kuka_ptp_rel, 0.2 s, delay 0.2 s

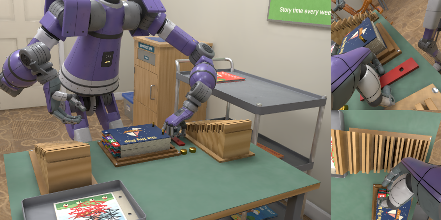R joints 5 36 32 130 67 -99 145, 365 -309 181, 64 65 -42, -30 -30 -91, 28, tips 15 26 125, 21 68 126, 4 69 125, -12 69 121. L joints 69 44 -79 94 93 -54 -69, 381 95 -2, 0 1 -100, 24 97 0, 19, tips 17 -23 106, 17 -70 107, 6 -44 75, -10 -40 66. Torso joints 457. Base. Camera 1293 -787 538, -70 64 -31, 66 75 4

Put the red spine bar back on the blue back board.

R: PTP_REL {A1 -0.02, A2 -0.01, A3 0.04, A4 0.05, A5 0.02, A6 -0.01, A7 0.01}
R: GRIP(28.1)
L: PTP_REL {A1 0.00, A2 0.03, A3 0.00, A4 0.06, A5 -0.02, A6 0.01, A7 0.03}
L: GRIP(11.3)
L: SET_index({index_x -0.8, index_y 2.7, index_z 0.0})
